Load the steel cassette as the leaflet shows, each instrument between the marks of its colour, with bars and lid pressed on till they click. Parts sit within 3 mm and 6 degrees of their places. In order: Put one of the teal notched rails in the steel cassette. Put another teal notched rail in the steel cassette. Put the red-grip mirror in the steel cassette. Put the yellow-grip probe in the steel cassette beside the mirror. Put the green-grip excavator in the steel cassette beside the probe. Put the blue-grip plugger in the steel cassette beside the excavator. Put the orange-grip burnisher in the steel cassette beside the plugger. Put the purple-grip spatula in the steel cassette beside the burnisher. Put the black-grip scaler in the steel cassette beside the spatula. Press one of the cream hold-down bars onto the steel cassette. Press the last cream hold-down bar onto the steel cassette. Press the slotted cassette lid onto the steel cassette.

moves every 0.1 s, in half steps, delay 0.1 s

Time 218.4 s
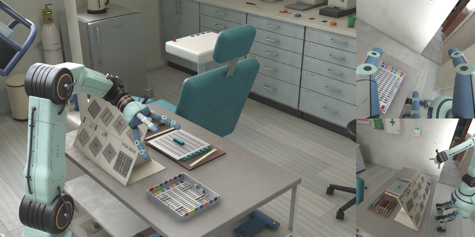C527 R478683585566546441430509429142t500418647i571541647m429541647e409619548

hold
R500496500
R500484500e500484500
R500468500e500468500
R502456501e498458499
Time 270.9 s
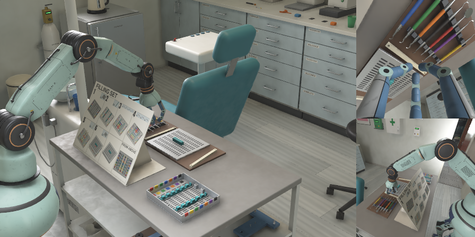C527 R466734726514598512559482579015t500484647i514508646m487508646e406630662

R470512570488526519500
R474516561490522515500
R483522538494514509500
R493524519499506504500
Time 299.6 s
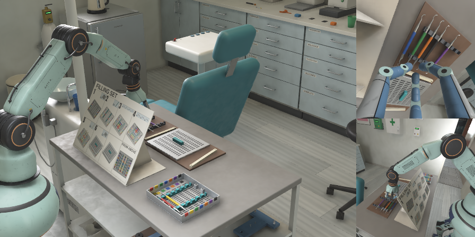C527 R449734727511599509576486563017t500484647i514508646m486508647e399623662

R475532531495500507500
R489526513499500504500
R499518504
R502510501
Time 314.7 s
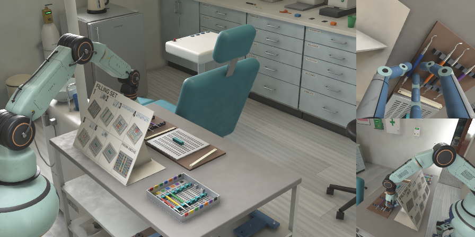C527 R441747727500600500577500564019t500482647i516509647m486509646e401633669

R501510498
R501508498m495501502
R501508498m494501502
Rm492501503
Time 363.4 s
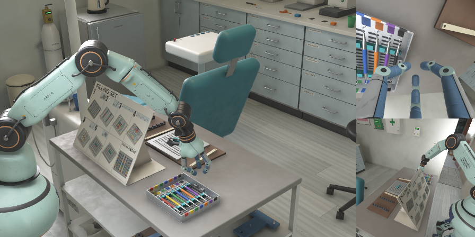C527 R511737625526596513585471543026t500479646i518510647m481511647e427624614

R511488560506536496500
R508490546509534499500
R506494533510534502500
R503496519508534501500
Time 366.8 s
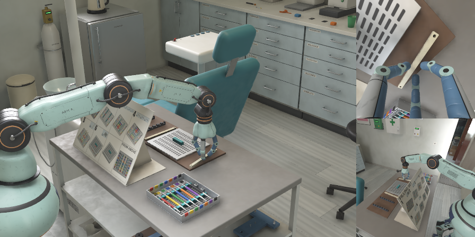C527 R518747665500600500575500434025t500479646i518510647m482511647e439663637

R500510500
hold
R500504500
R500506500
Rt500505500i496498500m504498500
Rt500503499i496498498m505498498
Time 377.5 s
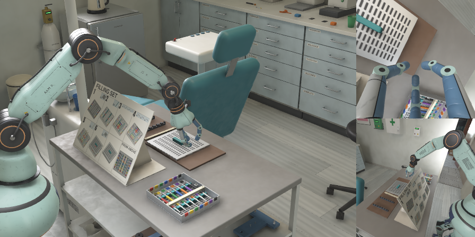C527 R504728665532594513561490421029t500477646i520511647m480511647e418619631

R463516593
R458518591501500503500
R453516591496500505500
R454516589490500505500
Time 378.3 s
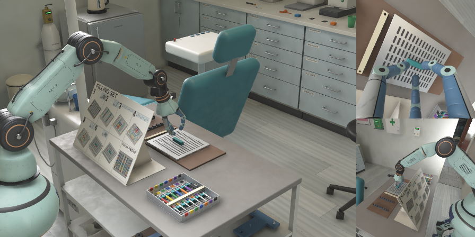C527 R488735700529596505560486421029t500477646i520511647m480511647e413627652

R499516504
R499510502
hold
R500502500
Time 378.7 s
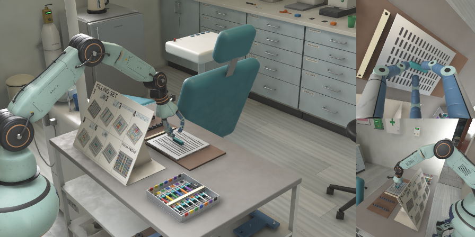C527 R488738701528596504560486422029t500477646i520511647m480511647e414630654

hold
R500502500
R500502500
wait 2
R499514497
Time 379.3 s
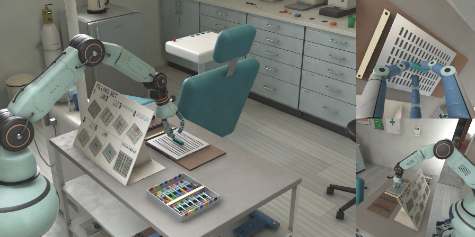C527 R488739701528596504560486422029t500477646i520511647m480511647e414630654

R500528496500502500500
R502532494
R507524494
R508512490
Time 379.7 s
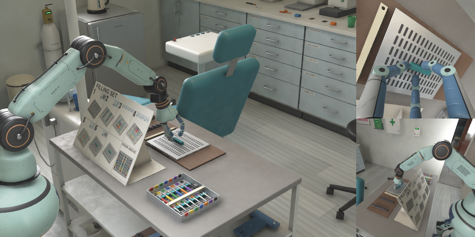C527 R488743700528596504560486421029t500477646i520511647m480511647e416632655

R509504488
R509502488
R508502490t500502500
hold
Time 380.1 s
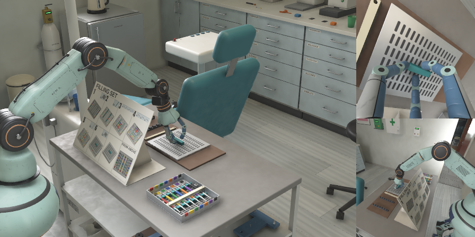C527 R490745699528596504560486421031t500475647i520511647m480511647e417633654

R501500496
Rt500503499
R503500499
R500494500t500503499
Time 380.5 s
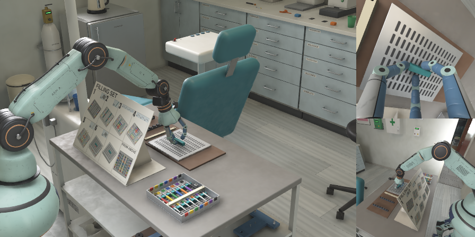C527 R490745698528596504560486421030t500476647i520511647m480511647e417633653

R497486503t500503499
R499480504
R499482502
R500490500t500499500
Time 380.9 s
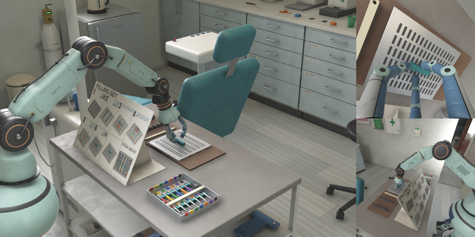C527 R490742698528596504560486421028t500479646i520511647m480511647e416632653

R500496500
hold
hold
R490502513499500504500i499500500m501500500
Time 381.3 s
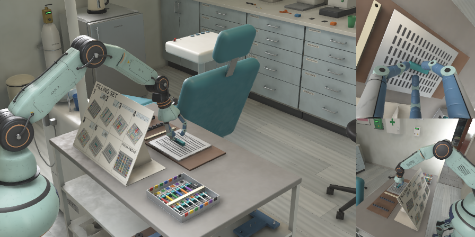C527 R490741698528596504560486421029t500478646i520511647m480511647e416631653

R480502529498500510500t500505498i492496497m507496497
R463504550497500518500t500500501i499500500m501500500
R449504568496500526500t500507498i491495496m509495496
R448506572496502526500t500498501i502501501m498501501
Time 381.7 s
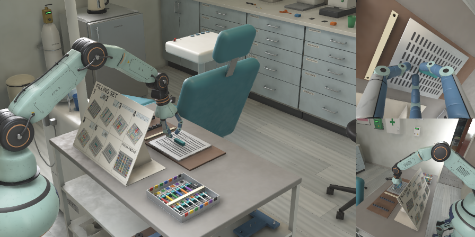C527 R484742706518598502561490421023t500480646i516509645m483510645e416634656

R453506565498502523500t500499501
R467504545500500517500
R478502528499500513500i502501501m498501501
R490502513
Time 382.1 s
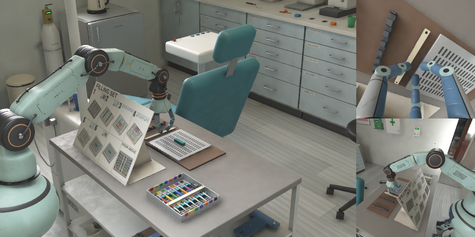C527 R474742718503600500561498421024t500480647i517510646m482510646e415643664

R494502509500500504500
R496500505
R499500502
R499500502
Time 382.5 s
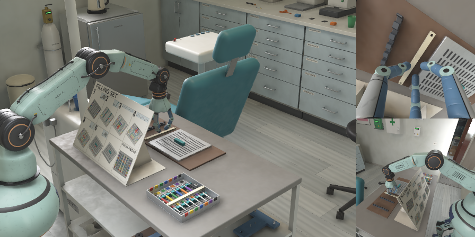C527 R473743720501600500561500421025t500480647i517510646m482510646e416646665

hold
hold
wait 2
R500512500
R498524499
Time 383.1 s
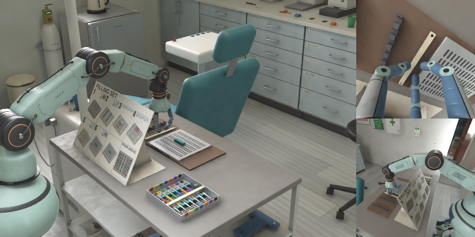C527 R473743720501600500561500421025t500480647i517510646m482510646e416646665

R498526499
R500522500
R500516500
R500508500
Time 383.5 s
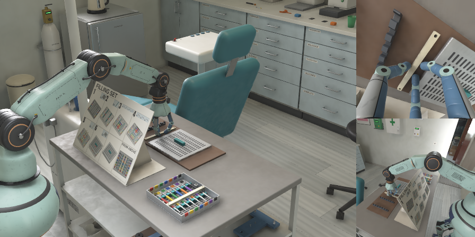C527 R473748720500600500561500421025t500480647i517510646m482510646e416648666

R500504500
R500504500
R500504500499500502500
Rt500504500i497498500m504498500
hold
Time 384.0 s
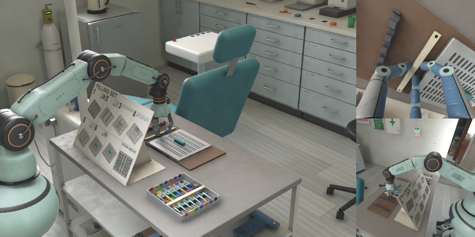C527 R473749720500600500561500421024t500480647i517510646m482510646e416649666

Rt500502499i499499499m501499499
Rt500506498i494497498m505497498
Rm505497498
R501494498i495497498
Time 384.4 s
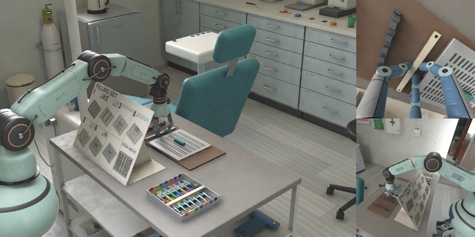C527 R473749720500600500561500421018t500482646i515509646m485508646e417649666

R501484498
R500476500t500505498
R500474500
R500480500
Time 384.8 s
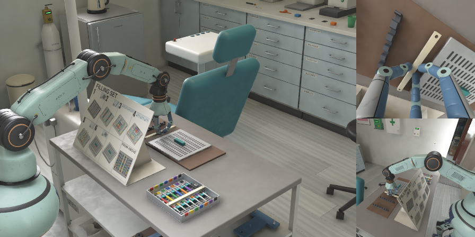C527 R473746720500600500561500421014t500483647i511508645m488508645e416648665

R500488500
hold
R500498500
R500498500
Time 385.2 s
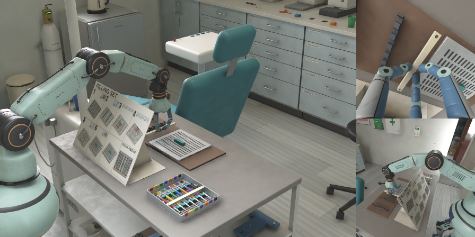C527 R473743720500600500561500421013t500484646i511508645m488508645e416646665

hold
hold
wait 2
R503488493503500497500
R511478478506500491500
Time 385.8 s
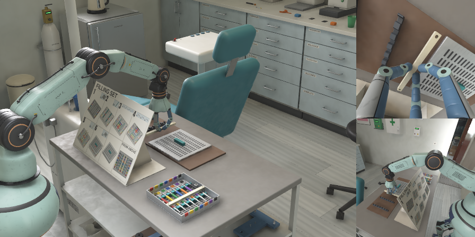C527 R473743720500600500561500421013t500484646i511508645m488508645e416646665

R520468454511500483500
R530464430516500476500
R538458414519500473500
R542462409517500474500
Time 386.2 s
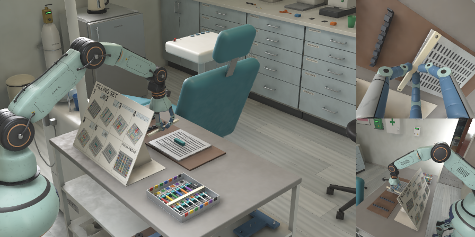C527 R477736711512599508561499421013t500484646i511508645m488508645e413632657

R549466410511500477500
R552470411507500481500
R556474412503500486500
R557478411499500491500
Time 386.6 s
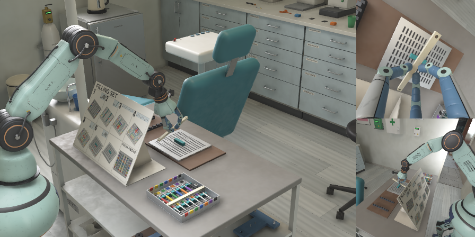C527 R488729692528594518561497421013t500484646i511508645m488508645e411619643

R551484408494500498500
R544490404491500501500
R531498400491502505500
R514504398492502510500
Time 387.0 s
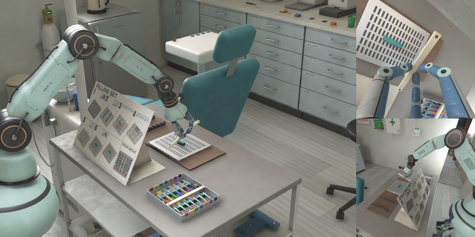C527 R500725671532594515561493421013t500484646i511508645m488508645e415617634

R505508394491500512500
R497510393491500512500
R490514395490500513500
R486516393490500515500
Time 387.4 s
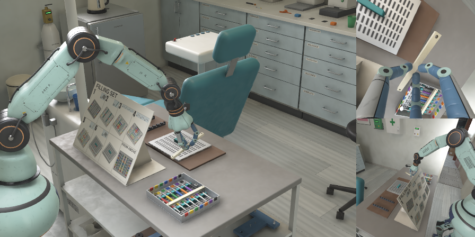C527 R501726648524597510561493421013t500484646i511508645m488508645e417616625

R483518396491500518500
R480518398491500518500
R479518399492500516500
R481518400492500516500
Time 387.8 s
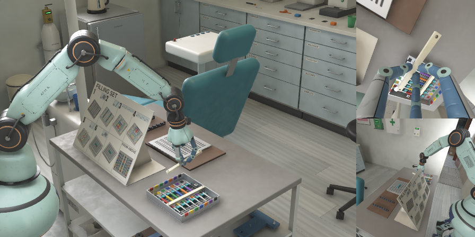C527 R497730625512599504562495422013t500484646i511508645m488508645e420617617

R484522410492502516500
R486526426491502512500
R490526453494500509500
R495524479
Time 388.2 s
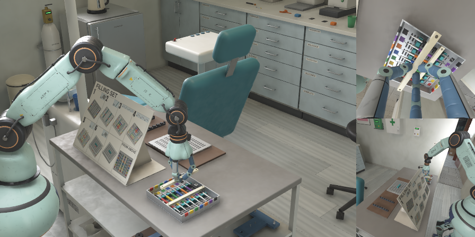C527 R493735605501600498562497422013t500484646i511508645m488508645e424620609

R498518493
R500510500498500499500
R500506500
R500504500
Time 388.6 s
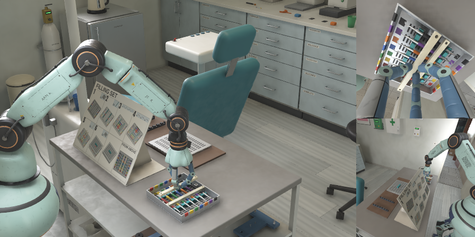C527 R493739602499600497562498422013t500484646i511508645m488508645e426622608

hold
hold
hold
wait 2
R500512500497500497500
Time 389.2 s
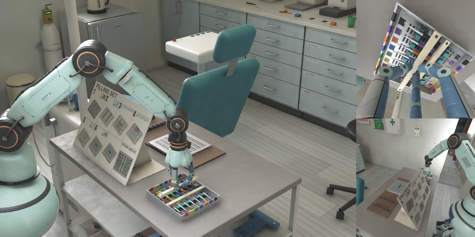C527 R493740602500600496562498422013t500484646i511508645m488508645e426622608

R501522503493500495500
R501524503495498496500
R499520502497498497500
R500514500
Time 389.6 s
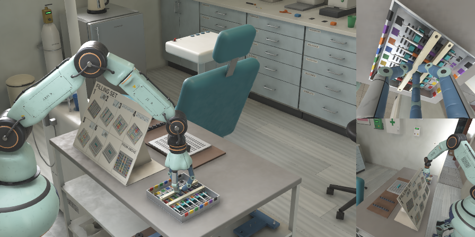C527 R493744602502600493563493422013t500484646i511508645m488508645e427624609

R500508500
hold
R500502500
R500504500
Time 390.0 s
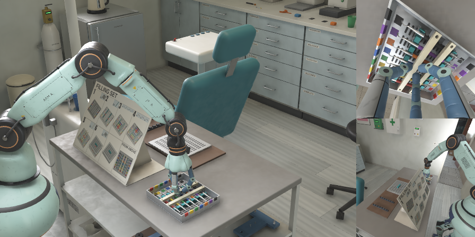C527 R493745602503600493563493422013t500484646i511508645m488508645e428624609

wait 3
Rt500502499i501498500m500499500
Rt500498500i504500501m496500501
Rt500496500i506502501m494502501
Rt500496501i507502502
Rt500496501m495502501
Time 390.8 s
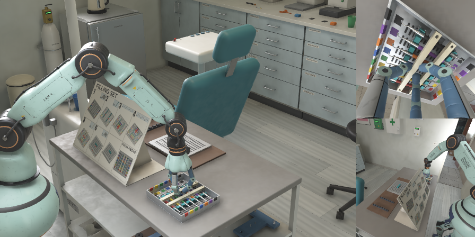C527 R493746602503600493563493422018t500482646i514509645m486509646e428624609

R500500500t500496501m498501501
R500490500t500496501i501500500
R499482502i499500500
R493482508506500502500t500499500i499500500
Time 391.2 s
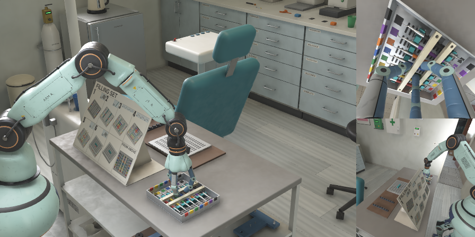C527 R493745602503600493563493422026t500479647i518510647m482511647e427624609

R488490515512500503500t500501500
R490506513510500502500
R493518508506500502500
R496522505m500499500
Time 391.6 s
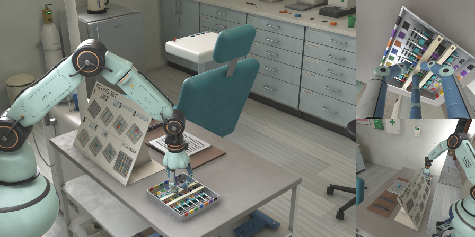C527 R491743605502600499563498422026t500479647i518510647m482511647e426622609

R497528503i501499500
R497528503
R497524503503500503500m501498501
R497512503
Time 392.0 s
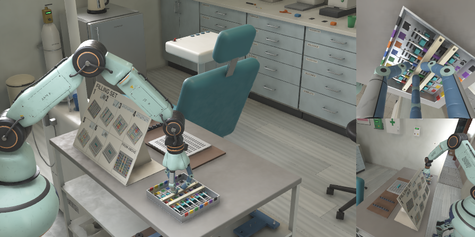C527 R491744605502600499563498422026t500479647i518511645m482511645e427623609

R497498503i500499502
R499488504
R499480502m500498501
R500480500m499500500
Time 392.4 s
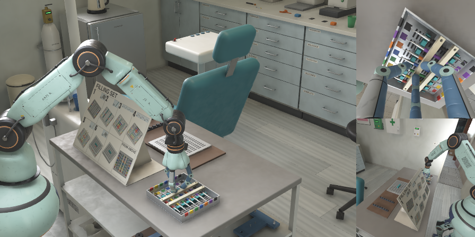C527 R490743605501600500563500422025t500479647i518510647m482510647e426622609

R501488498i500500499m500501500
R501494498
R500496500
hold
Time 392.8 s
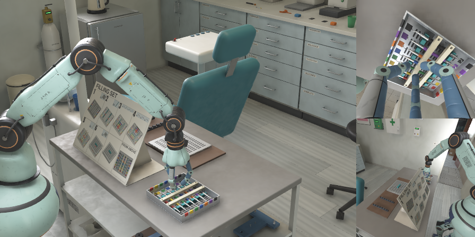C527 R490740605501600500563500422025t500479647i518510647m482510647e425621609

hold
hold
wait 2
R501486503t500497500i503502500m496502500
R505472510501498498500
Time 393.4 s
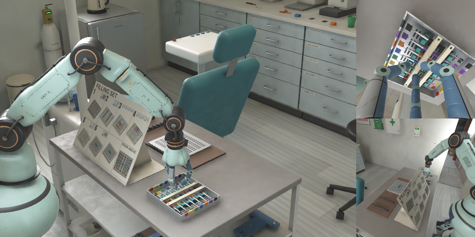C527 R490739605500600500563500422025t500479647i518510646m482511647e425620609

R513468537501490492500
R521472566503484486500t500499500
R528478586504480484500
R532484592505476483500
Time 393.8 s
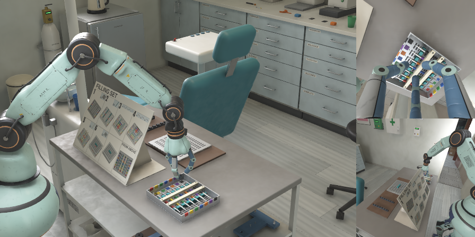C527 R494732616508600502569496428032t500476647i521512646m479512647e421617612

R532488594503476482500
R531488596503476482500
R531488596504474480500
R527490595502472479500
